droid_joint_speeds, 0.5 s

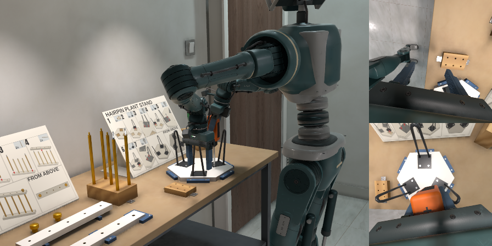R joints 55 22 -78 111 -138 93 -110, 411 -22 174, 31 6 -95, 20 -98 0, 42. L joints 79 67 -114 130 -117 67 153, 295 255 131, 0 -1 -100, 99 -11 0, 75. Torso joints 502. Base. Camera -539 1492 647, 57 -79 -24, -82 -58 -4

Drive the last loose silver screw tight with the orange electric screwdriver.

[0.08, 0.04, 0.00, 0.06, 0.12, -0.03, -0.20, 0.71, 0.00, 0.00, 0.00, 0.01, -0.01, 0.00, 0.01, 0.32, 0.001, 0.000, 0.000, 0.000]
